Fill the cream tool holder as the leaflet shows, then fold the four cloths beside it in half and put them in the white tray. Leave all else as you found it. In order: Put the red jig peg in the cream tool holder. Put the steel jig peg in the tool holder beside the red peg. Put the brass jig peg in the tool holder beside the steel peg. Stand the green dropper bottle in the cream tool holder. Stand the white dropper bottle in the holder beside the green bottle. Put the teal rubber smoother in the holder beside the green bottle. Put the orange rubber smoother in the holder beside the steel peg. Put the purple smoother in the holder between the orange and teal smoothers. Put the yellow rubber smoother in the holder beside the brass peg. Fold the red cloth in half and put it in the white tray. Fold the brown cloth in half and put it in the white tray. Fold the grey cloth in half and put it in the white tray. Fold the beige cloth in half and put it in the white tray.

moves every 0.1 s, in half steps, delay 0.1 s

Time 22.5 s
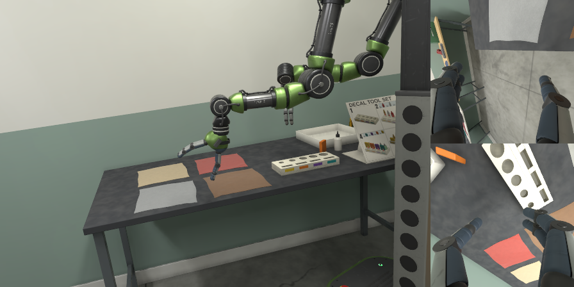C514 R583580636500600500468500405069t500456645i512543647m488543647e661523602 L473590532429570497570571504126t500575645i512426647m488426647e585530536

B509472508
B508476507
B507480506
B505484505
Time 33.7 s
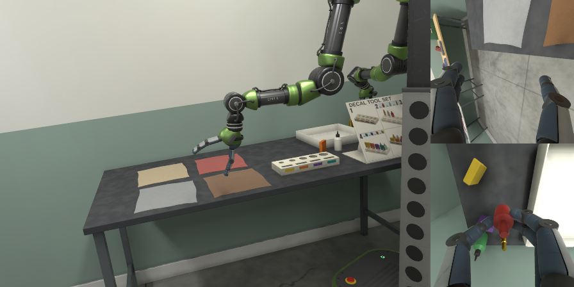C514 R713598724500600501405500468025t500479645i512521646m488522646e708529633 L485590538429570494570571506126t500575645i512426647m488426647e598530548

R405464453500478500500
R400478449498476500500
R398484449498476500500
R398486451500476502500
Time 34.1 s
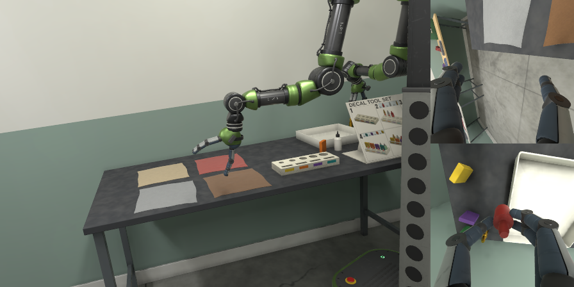C514 R698590716501600501410501456025t500479645i512521646m488522646e707531626 L485590538429570494570571506126t500575645i512426647m488426647e598530548

R398486449500476502500
R398486451500476502500
R398486449500476502500
R398486449500476502500
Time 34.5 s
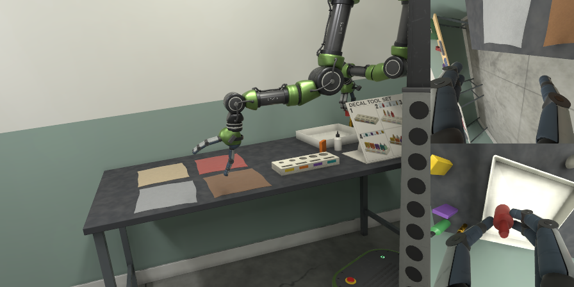C514 R679588708501600501417501444025t500479645i512521646m488522646e705531621 L485590538429570494570571506126t500575645i512426647m488426647e598530548

R398486449500476502500
R398486449498474500500
R398484449498474500500
R399486445500474502500
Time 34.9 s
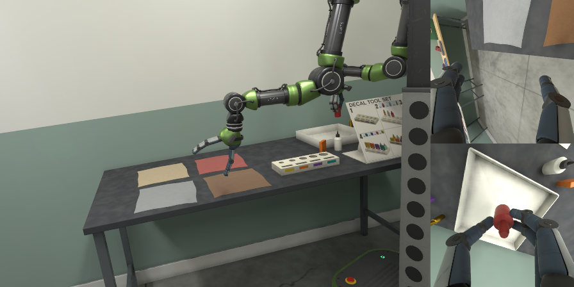C514 R661585699500600501427501432025t500479645i512521646m488522646e703531620 L485590538429570494570571506126t500575645i512426647m488426647e598530548

R402490442500474502500
R409494433500472502500
R415498426498470502500
R423502417500470502500
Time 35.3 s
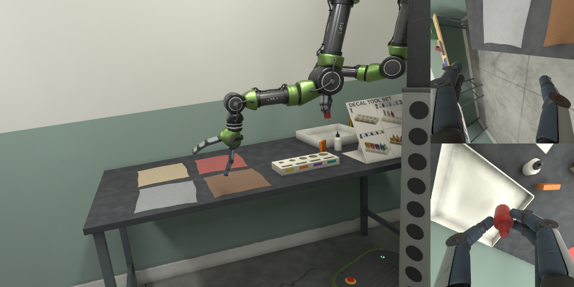C514 R643584689501600501439501421025t500479645i512521646m488522646e699531620 L485590538429570494570571506126t500575645i512426647m488426647e598530548

R428506410500468502500
R433508407500468500500
R435510406498468500500
R435510406498468502500
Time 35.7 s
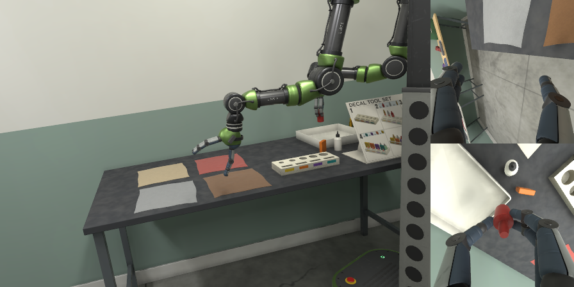C514 R630584674500600501455501411025t500479645i512521646m488522646e698531617 L485590538429570494570571506126t500575645i512426647m488426647e598530548

R436510404498466502500
R438510404500466502500
R438510404500466502500
R437510406500468502500
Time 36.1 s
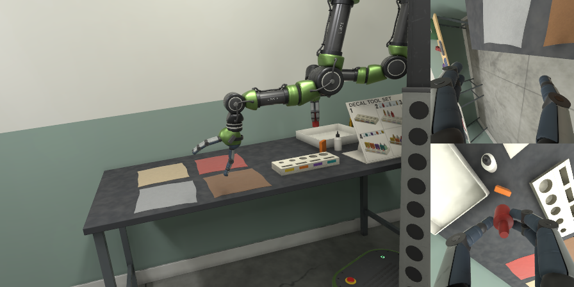C514 R618587658501600500473501404025t500479645i512521646m488522646e696531615 L485590538429570494570571506126t500575645i512426647m488426647e598530548

R435510406498468502500
R436510404498468500500
R436510404498466500500
R436510404500466500500
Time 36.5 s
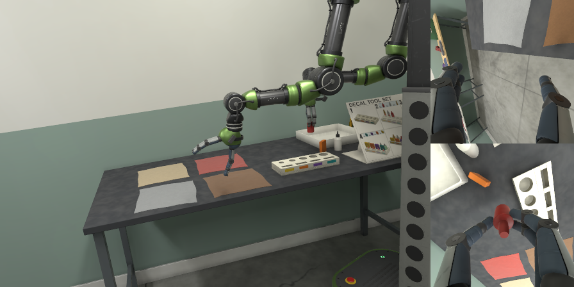C514 R607589641500600500493500400025t500479645i512521646m488522646e691530613 L485590538429570494570571506126t500575645i512426647m488426647e598530548

R437514406500468502500
R441524409500470502500
R447540418498472502500
R463558442498480502500
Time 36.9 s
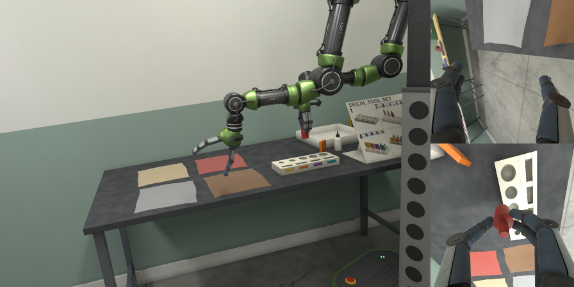C514 R595592625500600501512501401025t500479645i512521646m488522646e683528609 L485590538429570494570571506126t500575645i512426647m488426647e598530548

R480570467500488502500
R494564487
R503550496
R504528501
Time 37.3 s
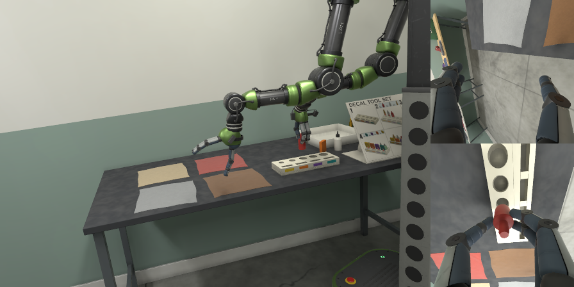C514 R590603617500600501522501402025t500479645i512521646m488522646e677526607 L485590538429570494570571506126t500575645i512426647m488426647e598530548

R504514501
hold
hold
hold
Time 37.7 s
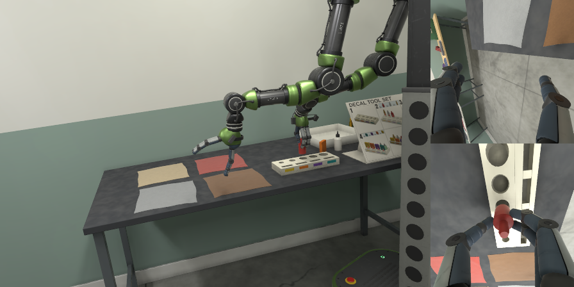C514 R590607617500600501522501402025t500479645i512521646m488522646e676525607 L485590538429570494570571506126t500575645i512426647m488426647e598530548

R504506501
R504514501498500500500
R504522501
R504524501
R502522500
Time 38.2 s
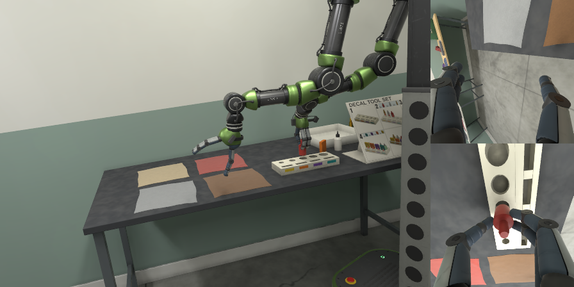C514 R590609617500600500522500402025t500479645i512521646m488522646e676525607 L485590538429570494570571506126t500575645i512426647m488426647e598530548

R502516500
R502510498
hold
hold
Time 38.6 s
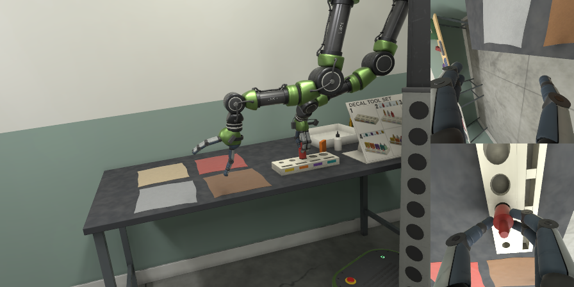C514 R590612617500600500522500402025t500479645i512521646m488522646e674524607 L485590538429570494570571506126t500575645i512426647m488426647e598530548

hold
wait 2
R502502500
R502506500
R502510500
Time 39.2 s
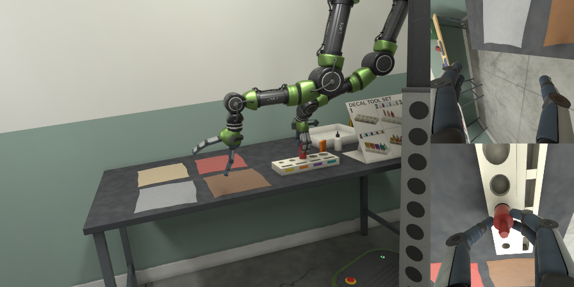C514 R590613617500600500522500402025t500479645i512521646m488522646e674524607 L485590538429570494570571506126t500575645i512426647m488426647e598530548

R502512500
R504516501
R504516501
R504518499
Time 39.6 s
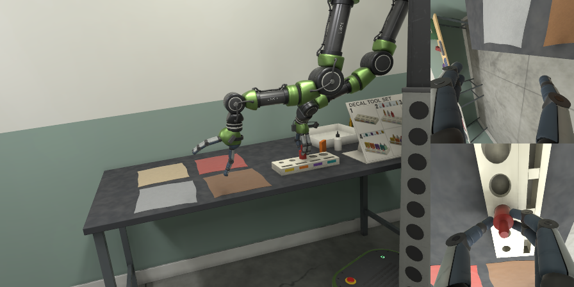C514 R590616617500600500522500402025t500479645i512521646m488522646e673524607 L485590538429570494570571506126t500575645i512426647m488426647e598530548

R502516498
R502516498
R502514500
R502512500
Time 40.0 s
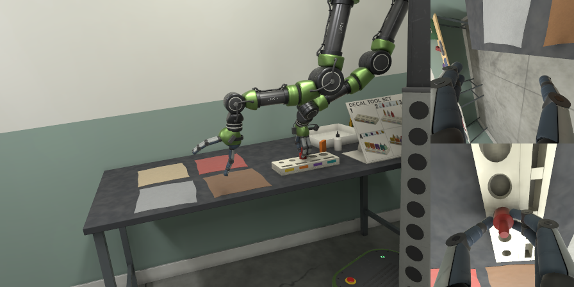C514 R590619617500600500522500402025t500479645i512521646m488522646e671523607 L485590538429570494570571506126t500575645i512426647m488426647e598530548

R502508500
hold
hold
hold
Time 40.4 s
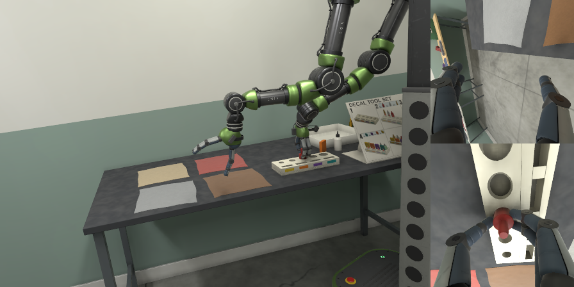C514 R590620617500600500522500402025t500479645i512520646m488521646e669522607 L485590538429570494570571506126t500575645i512426647m488426647e598530548

R504502499
R504500499t500509498i500492498m500492498
Rt500503499i500497499m500497499
Rt500499500i500501500m500501500
Rt500498500i500502500m500502500
Rt500497500i500503500m500503500
Rt500496500i500504500m500504500
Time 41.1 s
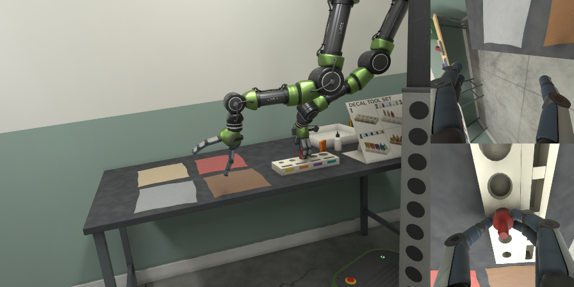C514 R590620617500600500522500402029t500476645i512522646m488523646e670522607 L485590538429570494570571506126t500575645i512426647m488426647e598530548

Rt500493500i500507500m500506500
hold
hold
Rt500499500
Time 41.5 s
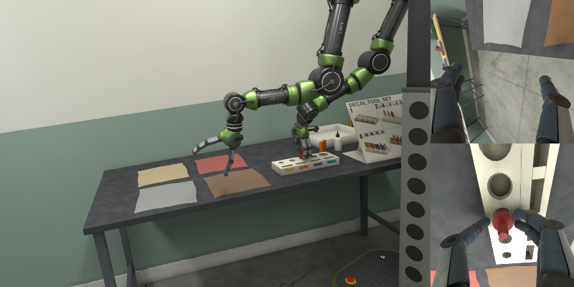C514 R590620617500600500522500402042t500470645i512529646m488529646e670522607 L485590538429570494570571506126t500575645i512426647m488426647e598530548

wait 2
R502478500
R504456501
R504430501
R509416504502502500500
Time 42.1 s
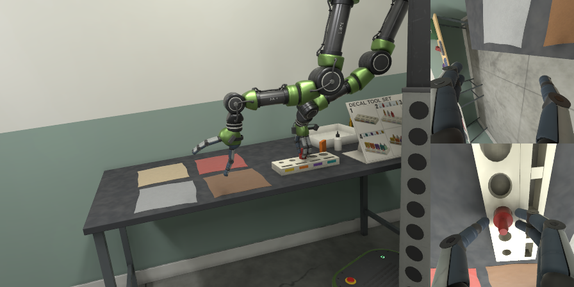C514 R590617617500600500522500402043t500469645i512529646m488529646e672523607 L485590538429570494570571506126t500575645i512426647m488426647e598530548

R518408520502510500500
R535412540500520498500t500499500i500501500m500501500
R551430563500530498500
R562448578500536498500
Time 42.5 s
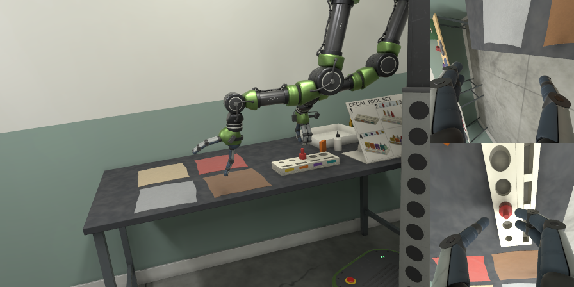C514 R592602620500600500517500401043t500469645i512530646m488530646e680527608 L485590538429570494570571506126t500575645i512426647m488426647e598530548

R566462587500538500500
R570466589500540500500i500501500m500501500
R570468589500540500500
R570470587502542500500
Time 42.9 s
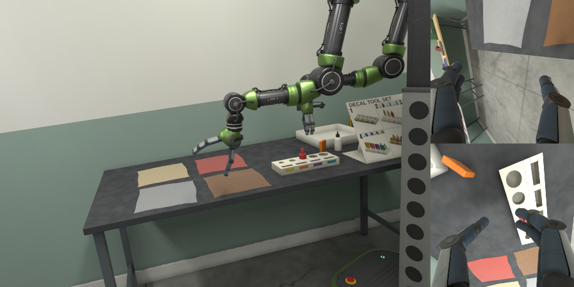C514 R603594635500600500495500400045t500468645i512530646m488530646e688529612 L485590538429570494570571506126t500575645i512426647m488426647e598530548

R570470589502542498500
R570470589502542498500t500499500
R570470589500540498500
R570470587500540500500
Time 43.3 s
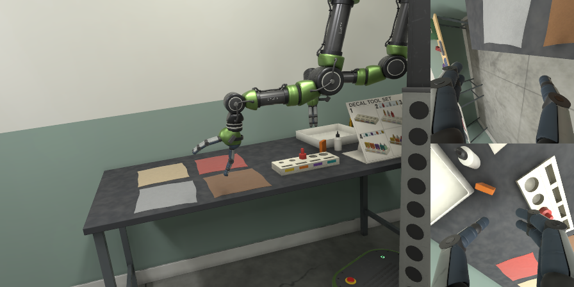C514 R615589650500600500470500405045t500468645i512531646m488531646e694530614 L485590538429570495570571506126t500575645i512426647m488426647e598530548

R570470589500540500500
R568468587502540500500i500501500m500501500
R563472582502538498500
R557474573502532498500
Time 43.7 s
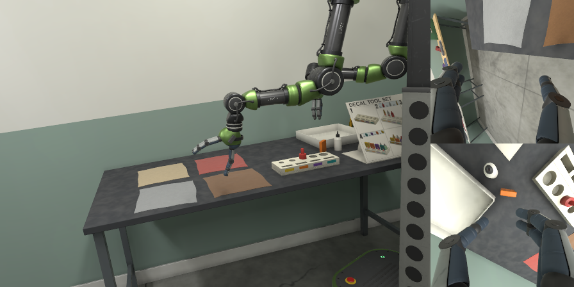C514 R626584666500600500448499415046t500467645i512531646m488531646e697531617 L485590538429570494570571506126t500575645i512426647m488426647e598530548

R546480556500526498500
R535484542500518500500
R520490522500512500500
R510496510
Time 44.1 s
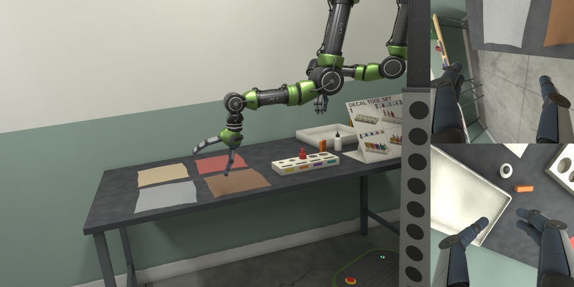C514 R635580677500600500434500425047t500467645i512532646m488532646e697531619 L485590538429570494570571506126t500575645i512426647m488426647e598530548

hold
hold
hold
hold
B498507500
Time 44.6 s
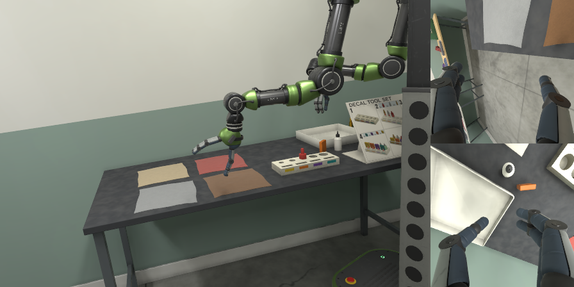C514 R636580678500600500432500426047t500467645i512532646m488532646e697531619 L485590538429570494570571506126t500575645i512426647m488426647e598530548

B494519499
B489532499
B486542499
B483549499
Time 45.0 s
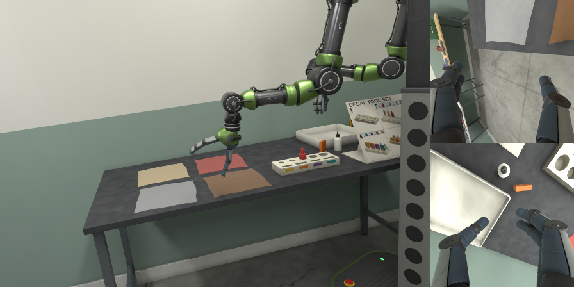C514 R632580674500600499432499427047t500467645i512532646m488532646e692531613 L481589534429570494570571506126t500575645i512426647m488426647e593530542

B482553498
B482553498
B484548498
B487540498
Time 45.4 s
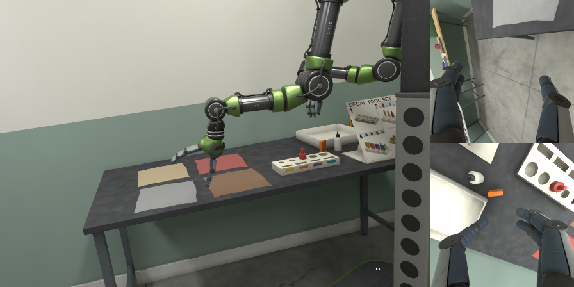C514 R617579654500600500432501427047t500467645i512532646m488532646e678531595 L465591515429571495570571506126t500575645i512426647m488426647e579530524

B491529499
B495516500
hold
hold
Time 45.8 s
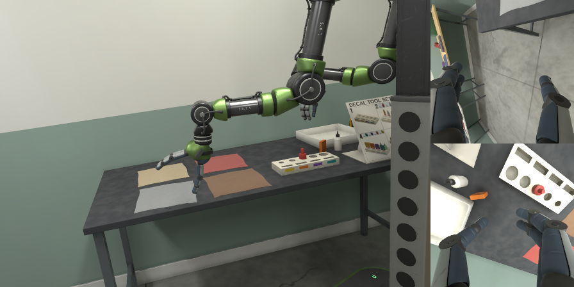C514 R608579643500600500432501427047t500467645i512532646m488532646e670531584 L456591505429571495570571506126t500575645i512426647m488426647e570530514

hold
hold
hold
hold
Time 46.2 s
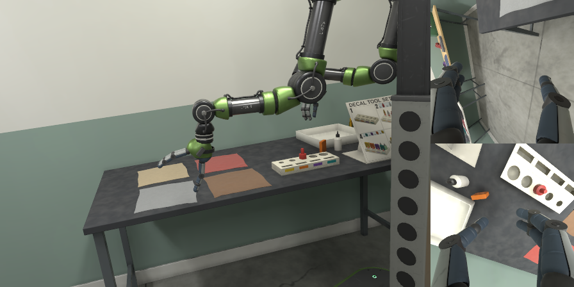C514 R610580645500600500432500427047t500467645i512532646m488532646e670531585 L458590506429570495570571505126t500575645i512426647m488426647e570530514

hold
hold
hold
hold
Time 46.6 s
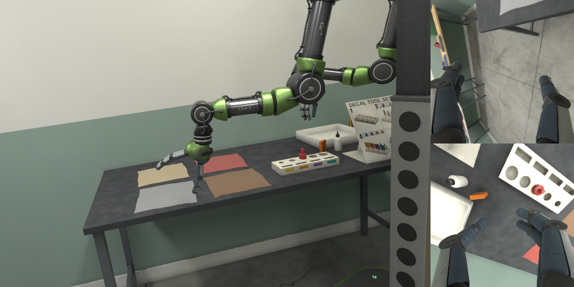C514 R609580643500600500432500427047t500467645i512532646m488532646e670531584 L456591505429570495570571506126t500575645i512426647m488426647e570530514

hold
hold
R519500510500506500500
R536504523498512500500
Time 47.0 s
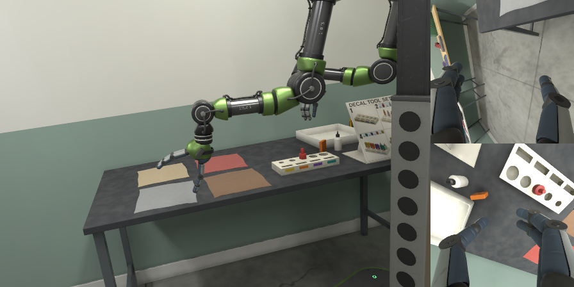C514 R609580644500600500432500427047t500467645i512532646m488532646e670531585 L457590506429570495570571506126t500575645i512426647m488426647e570530514

R560508540496518497500
R576510551496522497500
R588510560496526497500
R596512565496530497500
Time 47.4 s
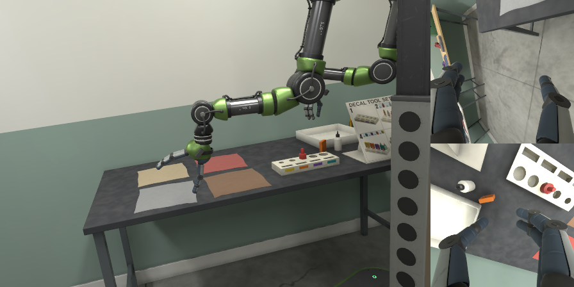C514 R617581650501600498425500434047t500467645i512532646m488532646e671531585 L457590505429570495570571506126t500575645i512426647m488426647e570530514

R599512568495530495500
R599512568495532495500
R602512564495532495500
R603514558494534497500
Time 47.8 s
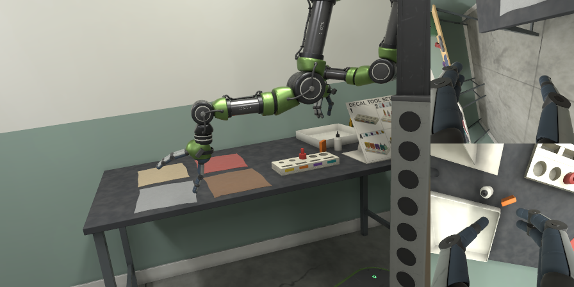C514 R634583661502600495415499448047t500467645i512532646m488532646e673530589 L457590505429570495570571506126t500575645i512426647m488426647e570530514

R605518546493538497500
R602518533493540497500
R598518521492540499500
R594520510492540499500
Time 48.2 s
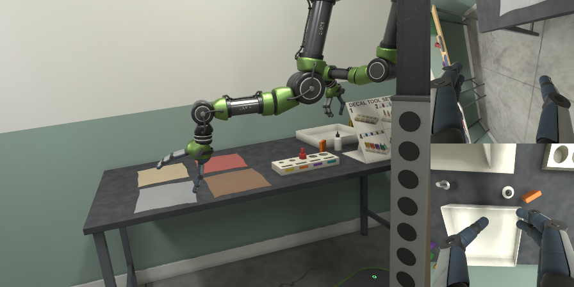C514 R651586670502599490405499468047t500467645i512532646m488532646e674530594 L457590505429570495570571506126t500575645i512426647m488426647e570530514

R593520505492540499500
R591520505492540499500
R591518505490540498500
R589518505490540498500
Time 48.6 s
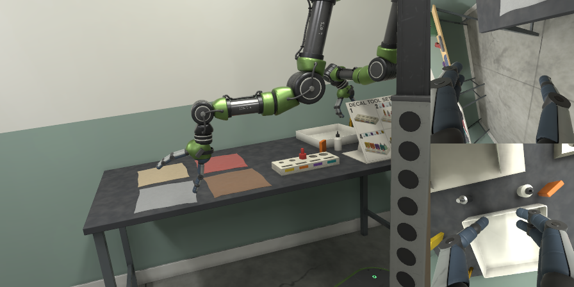C514 R667590671500599484400498492047t500467645i512532646m488532646e677529597 L457590505429570495570571506126t500575645i512426647m488426647e570530514

R589520503490540498500
R586522500492542499500
R578526496492542499500
R569532491494542501500
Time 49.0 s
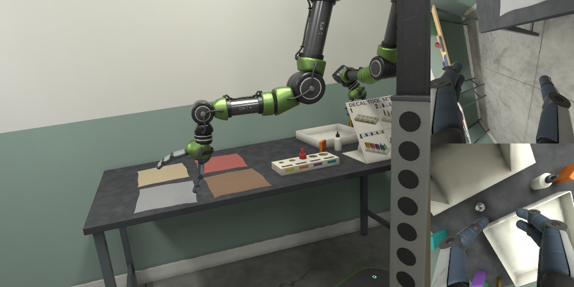C514 R682593672495598479401499517047t500467645i512532646m488532646e680528602 L457590506429570495570571506126t500575645i512426647m488426647e570530514

R558540483496540501500
R547546476496540499500
R538548473498538500500
R530544473498534500500
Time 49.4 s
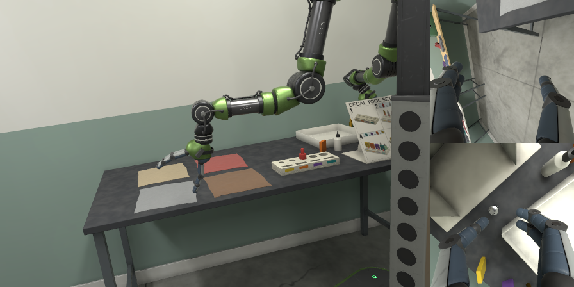C514 R693600670490597478409500541047t500467645i512532646m488532646e684527605 L457590506429570495570571506126t500575645i512426647m488426647e570530514

R521534477498526500500
R514526482498520500500
R508514491
R505506495
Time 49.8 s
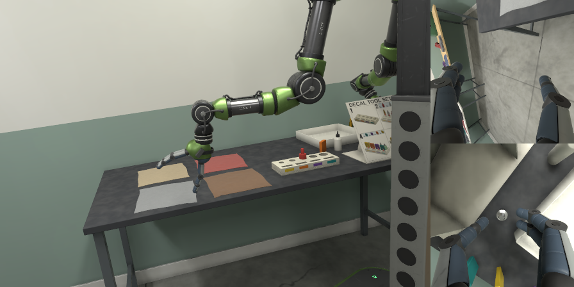C514 R696607666486597478417500556047t500467645i512532646m488532646e686527606 L457590506429570495570571506126t500575645i512426647m488426647e570530514

hold
hold
R500512498502500500500
R500524500
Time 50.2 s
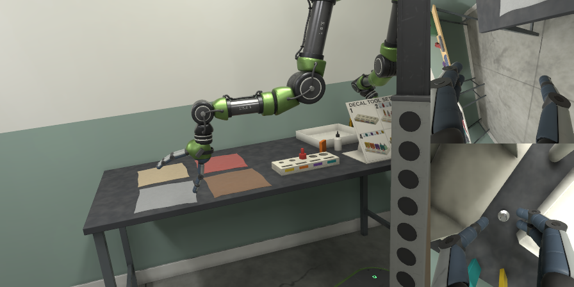C514 R697607666485597479419501558047t500467645i512532646m488532646e686527606 L457590506429570495570571506126t500575645i512426647m488426647e570530514

R500536500i500499500m500499500
R502540500i500500501m500500501
R502538498t500504500i500498500m500497500
R500532498t500500501i500500501m500499500
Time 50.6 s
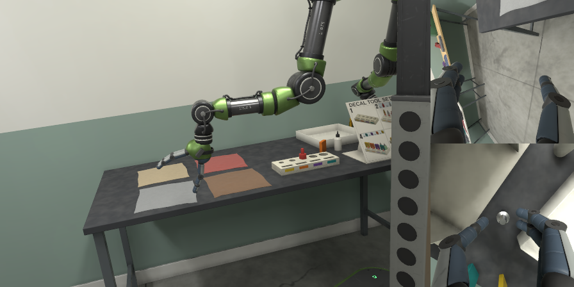C514 R697614666485597479419500558047t500467645i512532647m488532647e686526608 L457590506429570495570571506126t500575645i512426647m488426647e570530514

R500518498t500504499i500496499m500496499
Rt500499500i500499500m500499500
Rm500501500
Rt500499500m500501500
hold
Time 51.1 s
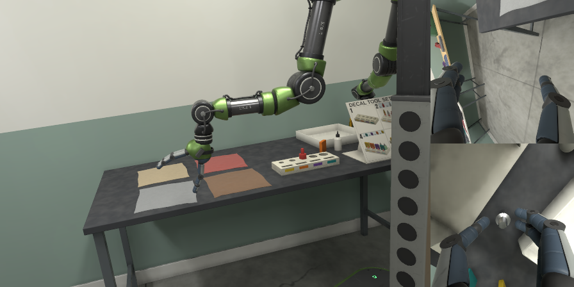C514 R697617666485597479419500558043t500469645i512530647m488530646e686526610 L457590506429570495570571506126t500575645i512426647m488426647e570530514

R502502498
R502508498
R502518500502500500500
R502522500
R502524500
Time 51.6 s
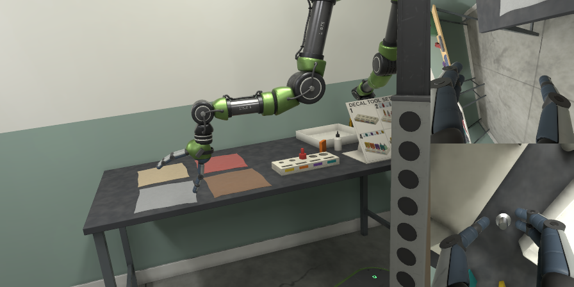C514 R697618666485597480419500558043t500469645i512530647m488530646e686525610 L457590506429570495570571506126t500575645i512426647m488426647e570530514

R502516500
hold
hold
hold
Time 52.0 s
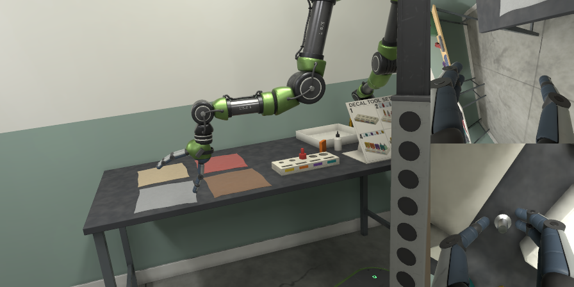C514 R697622666485597480419500558043t500469645i512530647m488530646e687524613 L457590506429570495570571506126t500575645i512426647m488426647e570530514

Rt500504500i500496500m500496500
Ri500495500m500495500
Rt500504500i500495500
Rt500504500i500495500m500496500
Rt500504500i500495500m500496500
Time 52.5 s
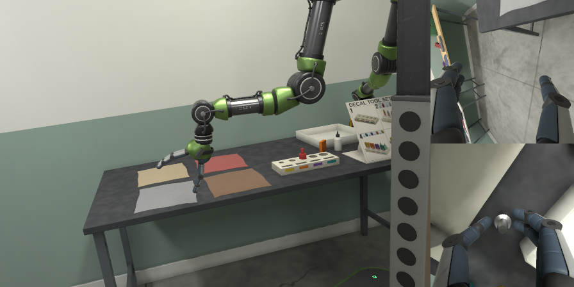C514 R697622666485597480419499558035t500473645i512525647m488525646e687524613 L457590506429570495570571506126t500575645i512426647m488426647e570530514

Rt500504500i500495500m500496500
Rt500504500i500495500m500496500
Rt500504500i500495500m500496500
Rt500504500i500495500m500496500
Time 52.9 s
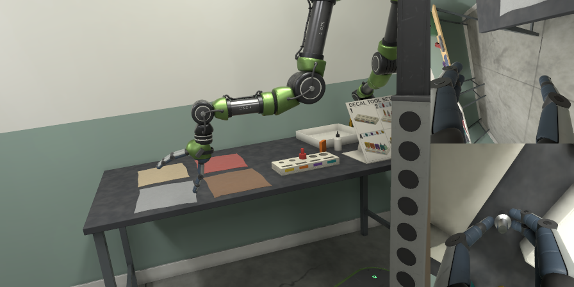C514 R697622666485597480419499558024t500478645i512519647m488521646e687524613 L457590506429570495570571506126t500575645i512426647m488426647e570530514

Rt500501500i500495500m500496500
Rt500501500i500498500m500499500
Rt500506498i500495498m500496499
Rt500512496i500492497m500493498
Rt500513495i500491496m500491497
Rt500513495i500490496m500490496
